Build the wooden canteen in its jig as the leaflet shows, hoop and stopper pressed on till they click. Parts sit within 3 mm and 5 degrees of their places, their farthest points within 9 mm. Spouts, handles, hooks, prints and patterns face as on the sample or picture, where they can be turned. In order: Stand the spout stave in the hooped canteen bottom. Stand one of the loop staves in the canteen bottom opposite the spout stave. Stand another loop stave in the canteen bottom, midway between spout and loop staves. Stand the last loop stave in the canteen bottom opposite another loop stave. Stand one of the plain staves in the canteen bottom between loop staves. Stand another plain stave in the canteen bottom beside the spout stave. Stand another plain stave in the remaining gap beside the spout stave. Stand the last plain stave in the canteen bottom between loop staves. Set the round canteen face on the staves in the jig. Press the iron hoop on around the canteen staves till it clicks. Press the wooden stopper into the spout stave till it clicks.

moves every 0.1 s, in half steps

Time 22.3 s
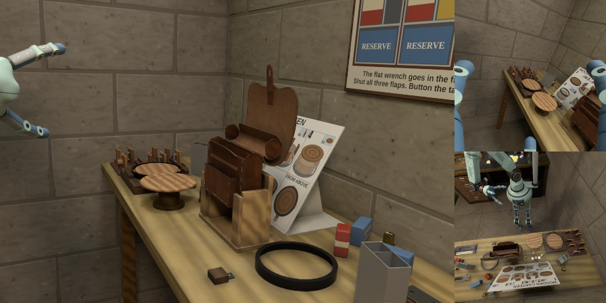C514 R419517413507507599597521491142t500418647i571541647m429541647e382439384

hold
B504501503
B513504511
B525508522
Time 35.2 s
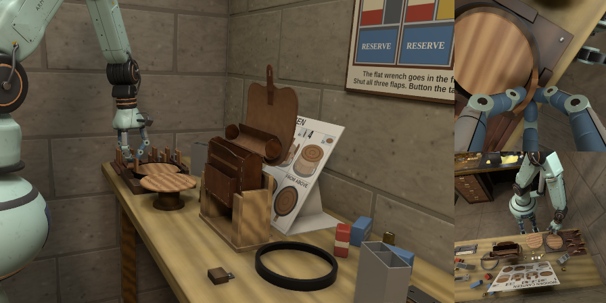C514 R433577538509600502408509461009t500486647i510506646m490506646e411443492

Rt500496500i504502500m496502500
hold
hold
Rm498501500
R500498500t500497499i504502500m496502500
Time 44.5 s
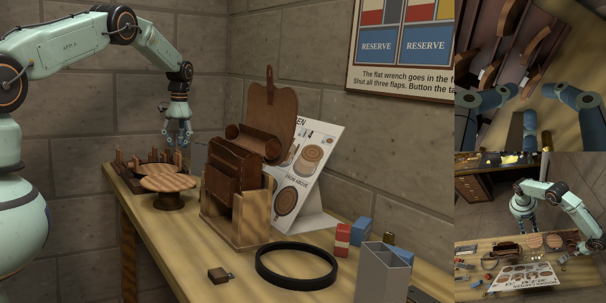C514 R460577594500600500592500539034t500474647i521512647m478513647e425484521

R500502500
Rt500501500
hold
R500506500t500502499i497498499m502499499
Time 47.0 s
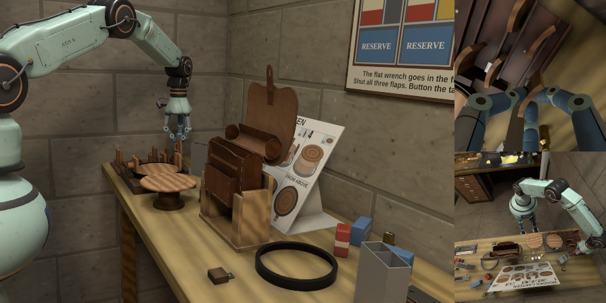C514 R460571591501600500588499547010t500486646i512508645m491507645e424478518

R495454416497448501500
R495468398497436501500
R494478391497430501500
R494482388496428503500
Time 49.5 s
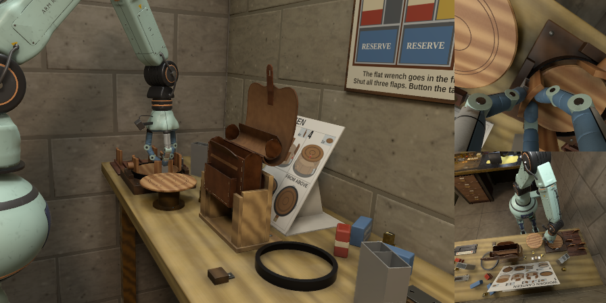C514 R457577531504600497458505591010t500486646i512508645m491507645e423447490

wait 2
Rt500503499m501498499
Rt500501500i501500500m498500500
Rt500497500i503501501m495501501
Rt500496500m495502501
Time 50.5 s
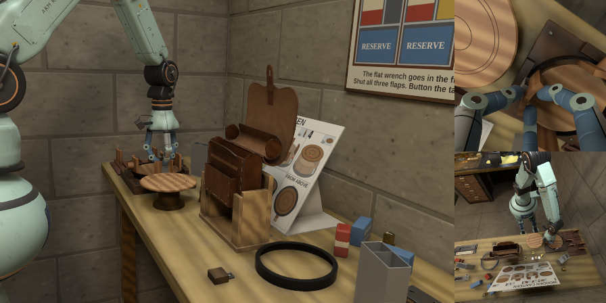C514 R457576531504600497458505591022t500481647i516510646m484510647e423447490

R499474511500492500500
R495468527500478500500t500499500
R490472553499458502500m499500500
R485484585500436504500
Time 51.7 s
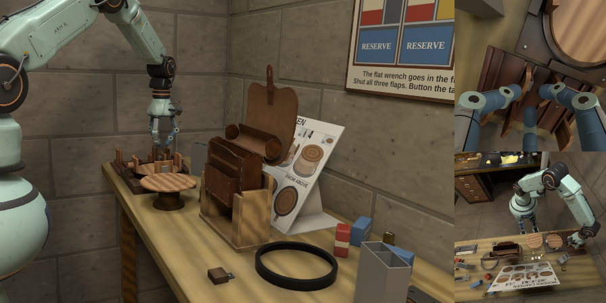C514 R447574581500600499406500465026t500479647i518510647m482510646e419465513

R497522514502470501500
R501508503502488501500
hold
R501500498
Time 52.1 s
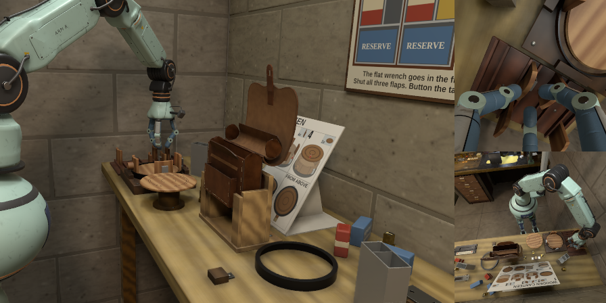C514 R447576582500600500410500456026t500479647i518510647m482510646e419467515

hold
R500510500t500502499i497498499m502499499
R501524498t500504498i494497497m505497498
R503532499t500501499i498499499m501499499
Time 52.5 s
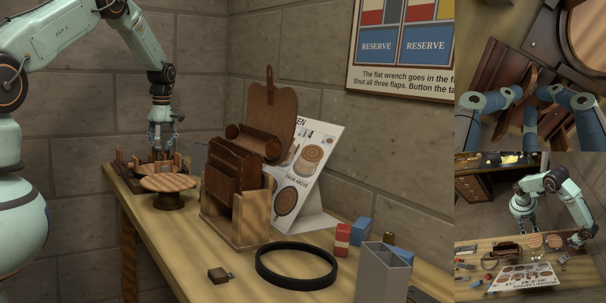C514 R447580582500600500410500457019t500481645i514508645m484509645e419469515

R502528501t500503500i497498499m503498499
R500522500t500502501i499499501m502499501
R498512499
R500504500t500503500i498499501m502499501
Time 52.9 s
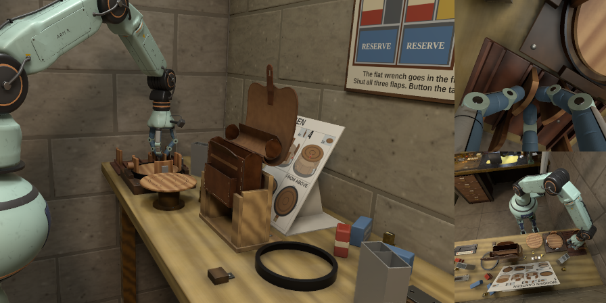C514 R447583582500600500410500457016t500483646i513508646m486508646e420471517

Rt500504501i497498501m503498501
Rm504498500
Rt500504500i496498500m504498500
R500500500498498499500t500501499i499499499m501499499
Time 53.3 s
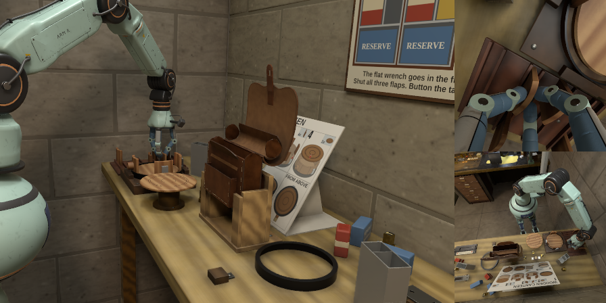C514 R447583582500600500410500456011t500487647i511507647m488507647e420471517

Rt500504498i494497497m505497497
Rt500505498i494496497m506497497
R500496500
R500488500t500504498
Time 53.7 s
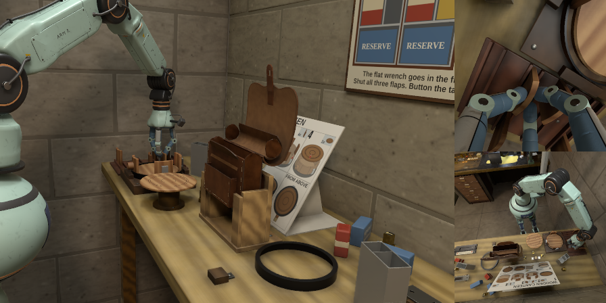C514 R447583582500600499410500456011t500487647i511507647m488507647e420471517

R500468500501502498500
R499444497501506498500
R497438492500520500500
R496448482500542500500
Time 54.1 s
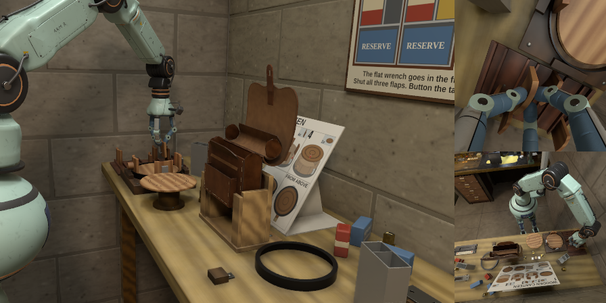C514 R447572581501600500406501466010t500487647i511506647m488507647e418465513

R493468471500568500500
R488488462500590500500
R488502458500600500500
R489506456500602500500
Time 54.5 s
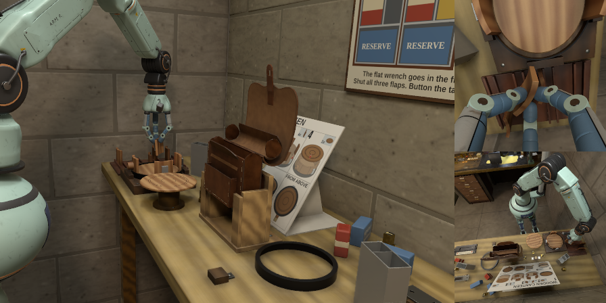C514 R445569572500600500406500534010t500487647i511506647m488507647e417458508

R488504458500602500500
R487504459500598500500
R489504465500584500500
R493502474500562500500
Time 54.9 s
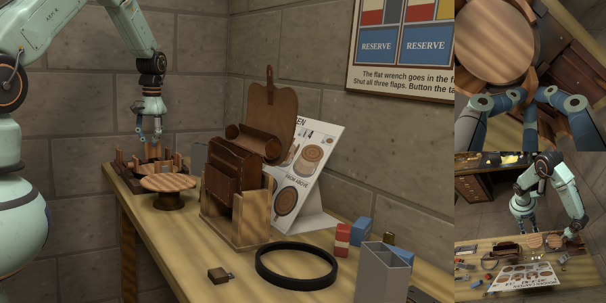C514 R442570564500600500448500585010t500487647i511506647m488507647e416453503

R497502485500536500500
R498502495500514500500
hold
hold
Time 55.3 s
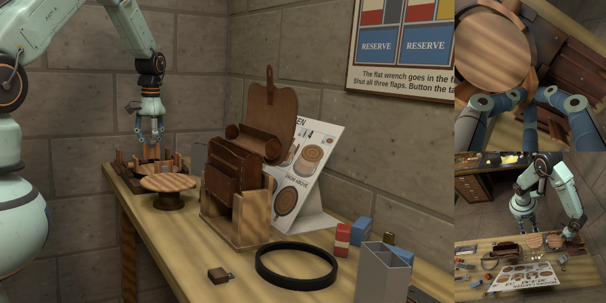C514 R442571563500600500457500590010t500487647i511506647m488507647e416452502

R500504500503500504500
R501508498505502507500
R501516498505502507500i494497496m505496497
R501520498505502507500
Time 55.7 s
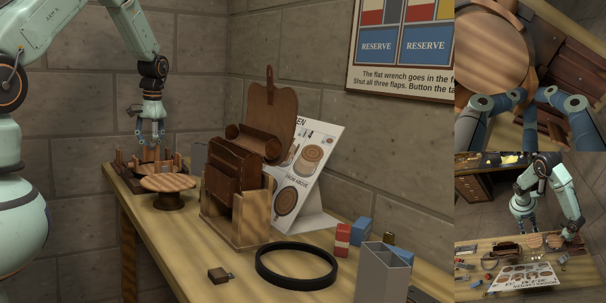C514 R442573563496600504459495591010t500487647i511507647m488507647e417453502

R500520500504500505500
R500520500
R500516500
R500510500
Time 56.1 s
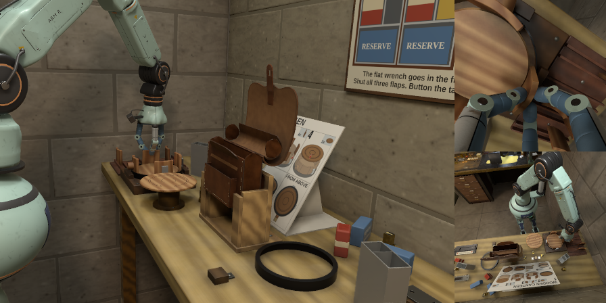C514 R442577563494600505459493591010t500487647i511507647m488507647e419455503

hold
R500502500
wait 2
Rt500502500i497498499m503498499
Rt500499500i500500501m501500500
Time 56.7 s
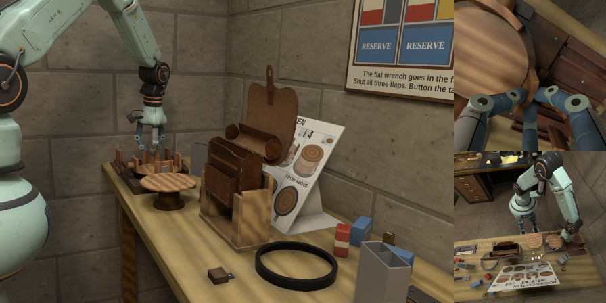C514 R442577563494600505459493591011t500487647i511507647m488507647e419455503

Rt500498500i502501500m498501500
Rt500496500i503502500m496502500
Ri503502499
hold
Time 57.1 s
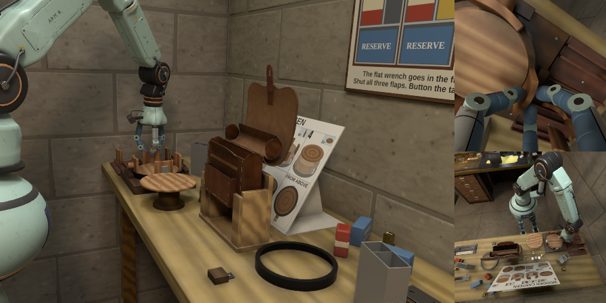C514 R442577563494600505459493591017t500483647i514509647m485509647e419455503

hold
Ri501500500
R500494500t500496500i504502500m497502500
R500482500
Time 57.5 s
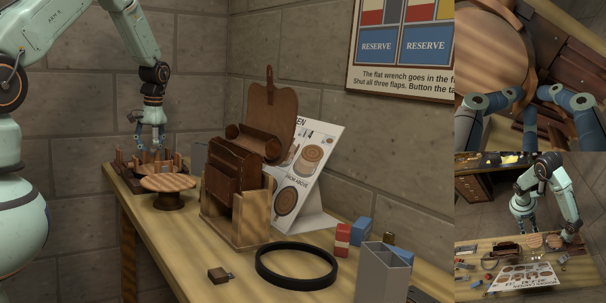C514 R442576563494600505459493591022t500481647i516510646m483510647e419455503

R502472510500492500500m498501500
R503466529501474498500
R507474556500450496500
R512488585500424496500
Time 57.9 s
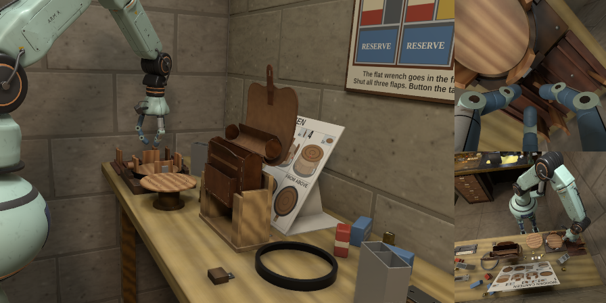C514 R443570572495600504435494575026t500479647i518511646m482510647e418455504

R516500603500408496500
R516504608499400493500
R513510604499398493500
R511522594500402496500
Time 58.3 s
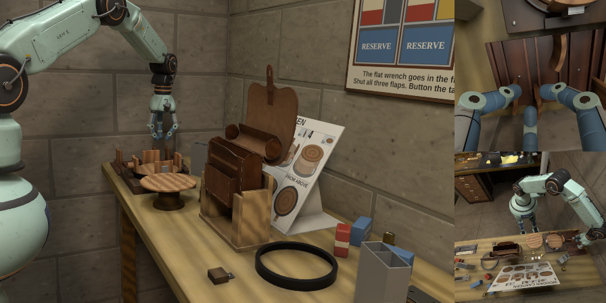C514 R446571595498600500400498509026t500479647i518511646m482510647e418472518

R511530574500416496500
R508528545499440497500
R503518524501464498500
R500508509503486499500
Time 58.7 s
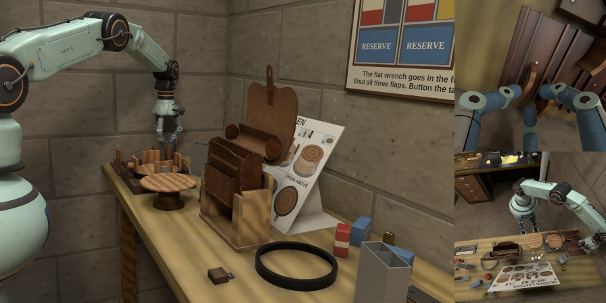C514 R447576604500600499405500470026t500479647i518511646m482510647e418488526

hold
hold
R503508499500500500500
R503516499t500505500i496498500m504498500
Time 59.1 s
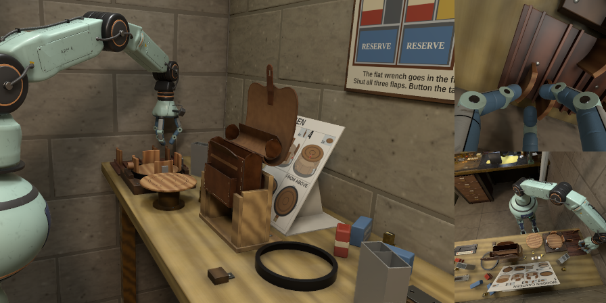C514 R447578604500600500405500470026t500479647i518511646m482510647e418489526

R501526498
R501532498t500501500i500499500m501499500
R500526500501498498500t500504498i495497498m506496497
R500516500t500506500i496497500m505497500
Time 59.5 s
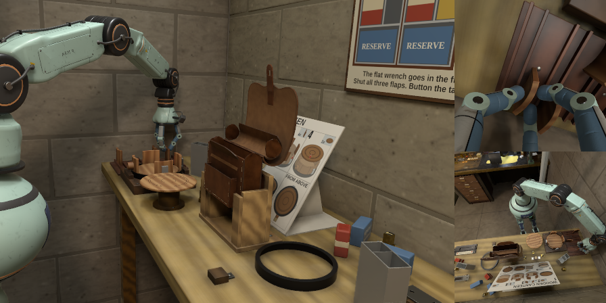C514 R448583603500600500405500469015t500484646i514508646m487507646e419491527

R500508500t500505500i497498500m504498500
R500504500t500501501i497499501m503499501
R500504500t500501499i498499499m502498499
Rt500503498i496497498m504497497
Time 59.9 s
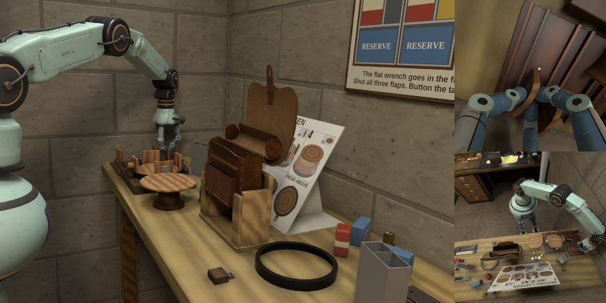C514 R448584603501600500405500469010t500487647i512507646m490506646e419492527

Rt500504498i497497498
Rt500505498i497497498m503497498
R500498500
R500490500
R500476500500502500500
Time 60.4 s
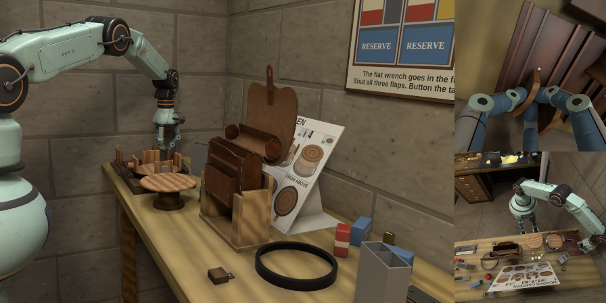C514 R448583603501600500405500469009t500487646i511507646m491506646e419491527

R501452498500506500500
R502432492500514500500
R506436476500538500500
R510452460500568500500
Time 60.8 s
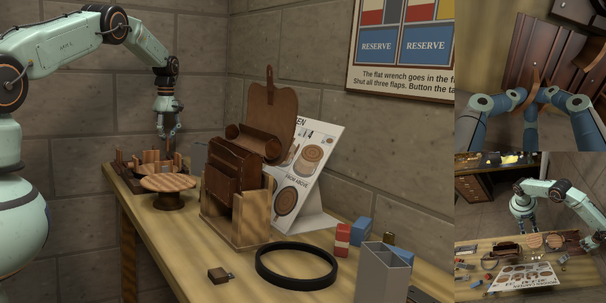C514 R448571601501600500401501483009t500487646i511507646m491506646e418482524

R513470446500590500500
R516484436500604500500
R515490433500608500500
R515490433500610500500i498496499m502496499
